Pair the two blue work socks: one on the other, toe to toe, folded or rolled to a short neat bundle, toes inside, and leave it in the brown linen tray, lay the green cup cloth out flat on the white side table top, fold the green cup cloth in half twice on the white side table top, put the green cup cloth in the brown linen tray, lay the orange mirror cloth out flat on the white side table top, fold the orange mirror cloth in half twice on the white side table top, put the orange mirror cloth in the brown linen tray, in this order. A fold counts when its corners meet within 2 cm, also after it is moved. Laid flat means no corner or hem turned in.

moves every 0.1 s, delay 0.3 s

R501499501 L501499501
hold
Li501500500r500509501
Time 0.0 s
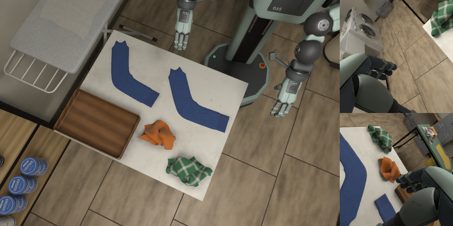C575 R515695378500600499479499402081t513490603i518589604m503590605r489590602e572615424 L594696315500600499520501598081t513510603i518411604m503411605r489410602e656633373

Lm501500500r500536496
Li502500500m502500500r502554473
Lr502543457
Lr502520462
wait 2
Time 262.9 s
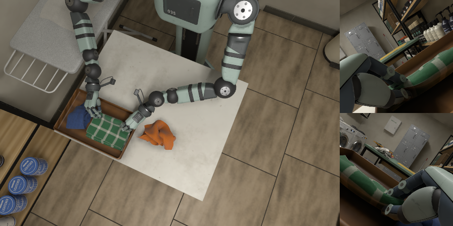C575 R419755315519579441472447420001t511529605i522542606m506543605r492536547e401704428 L448756301443579476542553574000t513469606i523457606m508456607r492464547e558723338

R491481479513500496500t503516495i497492497m499494497 L492481479512500493500
R492484481512500496500t503518494i496491497 L493485481511500494500
R493486484510500497500t503520493i496491496m500493496 L494487483509501495500
R495489487509500498500t503518494i497491497m500494497 L495489486508501495500
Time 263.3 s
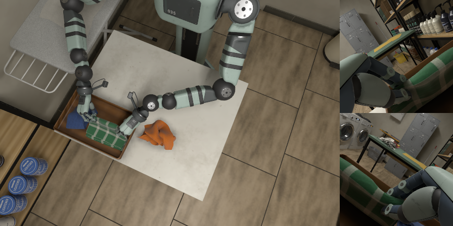C575 R415747308524586454469462413002t511528606i522543606m505543605r492536547e400698419 L445748294450586487545538581000t513469606i523457606m508456607r492464547e551718334

R496490488507500498500t503514496i498493497m500496498 L496489489507500496500
R498494493504500499500 L498493494
R500497498
Rr500500501
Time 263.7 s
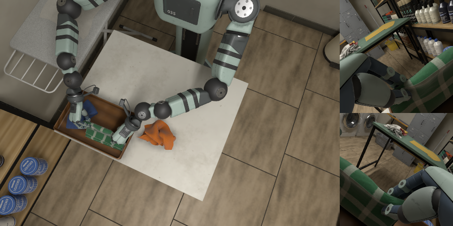C575 R412742301528590467468477408001t511529605i521543606m506543605r492536547e402693409 L442743287457590500547523585000t513469606i523457606m508456607r492464547e543711332

R501499501500500500500
R501499501
hold
hold
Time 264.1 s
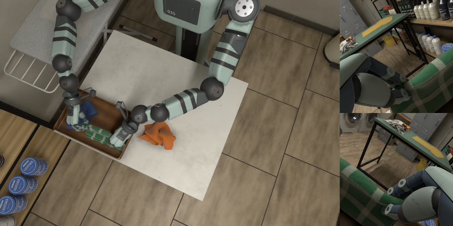C575 R412741300529591469468479408002t511529605i521543605m506544606r492536547e402692408 L442741286458591501547521585000t513469606i523457606m508456607r492464547e542710332

hold
L503499501
hold
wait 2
R505507509494500502500 L506506509494500503500
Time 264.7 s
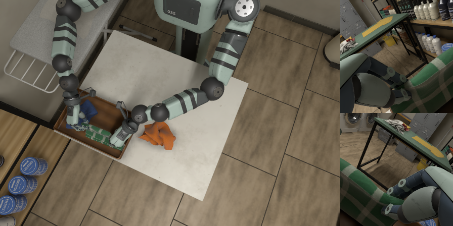C575 R412741300529591469468479408002t511529605i521543605m506544606r492536548e402692408 L442742286458591501548521585000t513469606i523457606m508456607r492464547e542710332

R509514518488500504500 L510514518489500506500
R512519525484500506500 L512520525486501508500
R512519525483500506500t503516495i497492497m499494497 L512520525485501509500
R511523524484499506500t503518494i497491497m499493496r500500499 L512522524485500509500
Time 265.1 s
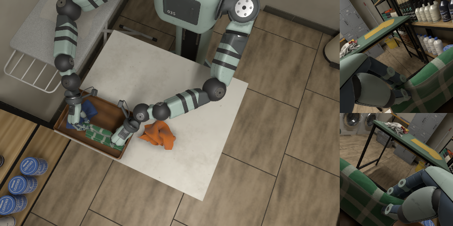C575 R413744303527589462468471410002t511529605i521543606m506544606r492536548e401696414 L443745289455589494547529584000t513469606i523457606m508456607r492464547e548714333

R510523521484499505500t503519493m499492496e507525521 L511522521486499509500
R508520517487500504500t503521493i496489496m499491496 L509520517488500508500
R506516514489501503500t504523491m499491495 L508517513490500506500
R506514511491500503500t503520493i495490496m499492496 L507514510492499505500
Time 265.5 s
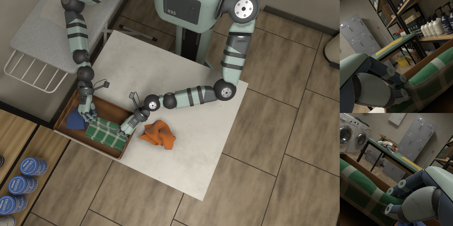C575 R417753312520579443472448419002t511529605i522543606m505544605r492536547e402704426 L447754299444580477542551575000t513469606i523457606m508456607r492464547e557721336

R505513509493500503500t503519494i495491497 L506513508494499504500e497513512
R503508506496500502500t503517495i496492497m500494497 L503507505496500503500
Rt503515495i497492497 L502502502
Rt503517495i497491497
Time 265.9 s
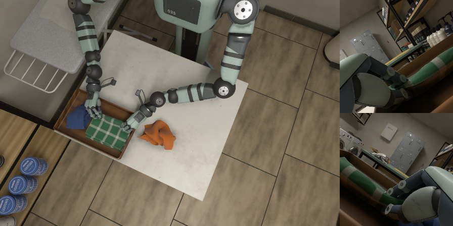C575 R419759317516572433475437427002t510529605i521543606m505543606r492536547e405711429 L450760303439572467538563568000t513469606i523457606m508456607r492464547e557726340

R501500500500500500500t503519493i496491496m499493496
Rt504521493i496490496m499492496
Rt504522492i496489495m499491495
Rt504523492
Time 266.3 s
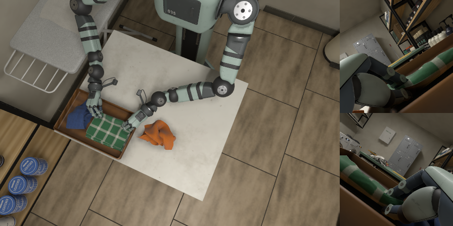C575 R419760317516571431475436428002t511529605i521543606m505544606r492536547e405712429 L450761304438571466537564567000t513469606i523457606m508456607r492464547e556727341

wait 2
R501498499t503518493i497491497m499493496r500500501 L501498499t501481493i495509497m497509495r500500501
R500497498t502507497i499501499m499501498r500499504 L500498498t500493497i497500499m498500497r500501504
R500497497t502496499i499508500m500509500r500498506 L500497497t500505499i498491500m498491499r500501504
R500497498t502493499i499511499m500511500r500499505 L500497498t500508499i498487500m499489499r500502506
R501497498t501492500i499511499m500510501r500499505 L500496499t500509499i499486499m499489499r500501505
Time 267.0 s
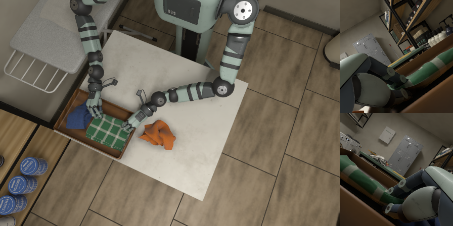C575 R419760317516571432475436428002t511530605i521544606m505545605r492536548e405712429 L450761303438571466537564567001t513470606i522457606m507455606r492465548e556727341

R501496498t500495500i500507499m500505500 L500497499t500505500i499492499m500495500
Rm500501500 L500497499i499498500r500500502
R501498499
Li500501500m500501500
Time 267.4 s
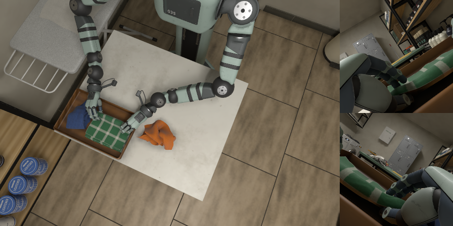C575 R419759315516571431475436428020t513523604i520556605m505556605r492534555e405711428 L449760302438571466537564567021t513477604i520443605m505444605r492466555e556726340

L501499501
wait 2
R503497506 L503498505
R506495511 L506496511
R507491515 L508491514
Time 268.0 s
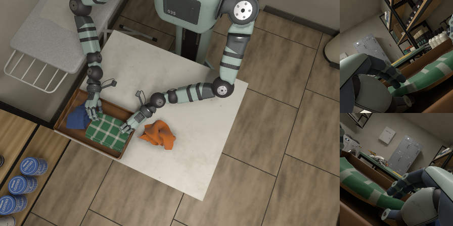C575 R419759315516571431475436428021t513523604i520556605m505556605r492534555e405711428 L449760302438571466537564567021t513477605i520444605m506444605r492466555e556726340

R507486515 L508485515
R507476512 L506476513
R508468510 L507468510e510494494
R515465508500497502500e493485511 L514463508499501499500e518491491
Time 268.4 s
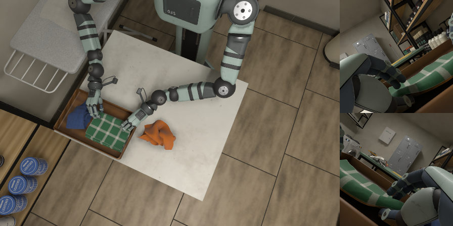C575 R420756319516571431475436428021t513523604i520556605m505556605r492534555e403708432 L451757306438571466537564567021t513477605i520444605m506444605r492466555e559726340

R522467506500494503500 L521465507498503499500e524488489
R517480504500495502500 L516477504
R507491501 L507491502
hold
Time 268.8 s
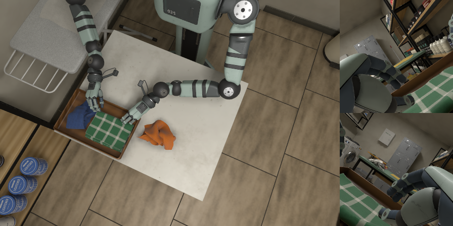C575 R425744323516571432478435427021t513523604i520556605m505556605r492534555e400702437 L455744310438571466539565566021t513477605i520444605m506444605r492466555e566722336

R500500500
hold
L502499501500500500500
hold
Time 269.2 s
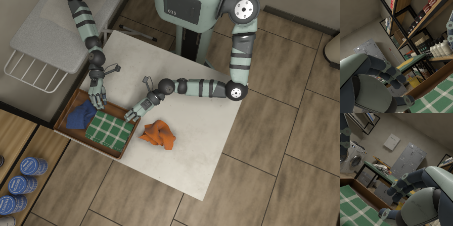C575 R428740324518572433481435426021t513523604i520556605m505556605r492534555e400701437 L458740311438571467540565565021t513477605i520444605m506444605r492466555e567721335

R502499500
R502499500
hold
hold
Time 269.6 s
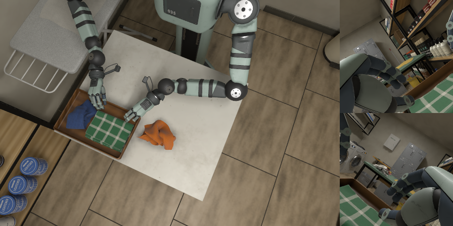C575 R428740324518572432481435426021t513523604i520556605m505556605r492534555e400701437 L458740311438571467540565565021t513477605i520444605m506444605r492466555e568721335

R524499499499493504500t500496500i500504500m500504500 L521496501498503499500t500503500i500497500m500497500
R546500498498486507500t500493500i500507500m500507500 L542494501496507497500t500506500i500494500m500493500
R558501498497484509500t500491500i500509500m500509500 L552492500495508497500t500509500i500491500m500490500e557479496
R558502498497484509500 L552493500495508497500e556478502
R556503498497483508500 L550494501495508498500
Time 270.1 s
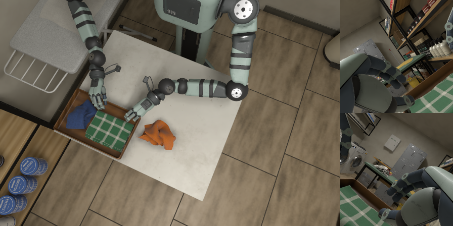C575 R434740323520572433488434426024t512521604i520558605m505558605r492534555e400703435 L463740311438571467543566562023t513479605i520443605m506443605r492466555e577718333

R554503498496483507500e510515479 L549494501495509498500
R553506498495484506500e513518478 L549496501495509498500
R549509497495486505500e514517477 L549500501494509498500
R538513494496490504500e514515478 L544507500494508498500
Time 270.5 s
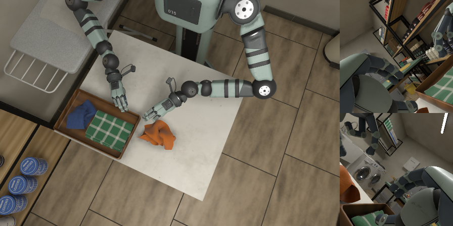C575 R458742322526572435514431429039t512514604i520566605m505565605r492534555e403708426 L484737311437571469552568552039t513486605i520435605m506434605r492466555e600707335

R525518493498494503500e514514483 L535515500495508499500
R514523492499497501500e514514487 L529522499495508499500
R508525492e514514490 L526525499494508499500
R504523493 L521522499495507499500
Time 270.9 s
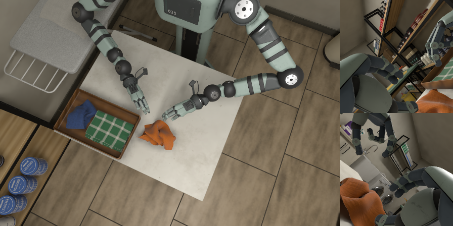C575 R477746320533570436531428437040t512513604i520566605m505566605r492534555e409715418 L503738311436571471560570539040t513487605i520435605m506434605r492466555e615698342

R503518495 L516518499496505500500
R501509498 L509509500
R500502500 L503503501
hold
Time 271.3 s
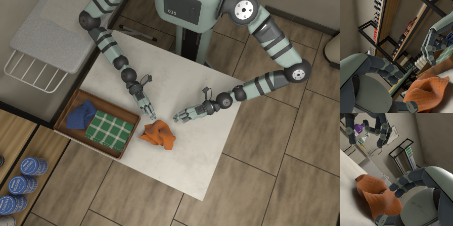C575 R480756316533570436532428438040t512513604i520566605m505566605r492534555e414720414 L514748310434570474564572527040t513487605i520435605m506434605r492466555e618697345

hold
R500499501
hold
R499499501 L498499501
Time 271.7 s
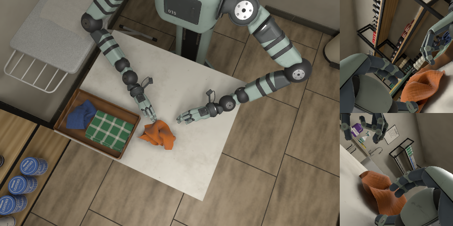C575 R480758316533570436532428438040t512513604i520566605m505566605r492534555e415720414 L515750310433569473564572526040t513487605i520435605m506434605r492466555e618697345

R498499501 L497499502
hold
L499499501
hold
hold
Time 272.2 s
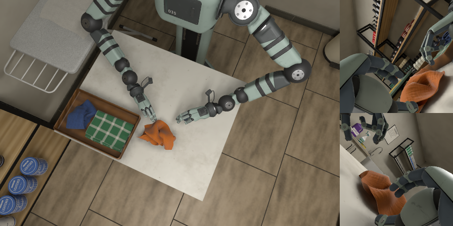C575 R480758316533570436532428438040t512513604i520566605m505566605r492534555e415720414 L514750310433569473564572526040t513487605i520435605m506434605r492466555e618697345

R501500500 L502501491500507500500t500502500i500498500m500499500
R503501499 L503502481500514500500t500506500i500495500m500495500
R504502498 L505503475499518500500i500494500m500495500
R504502498 L505504474500519499500m500496500
R505501499 L505504473500519499500
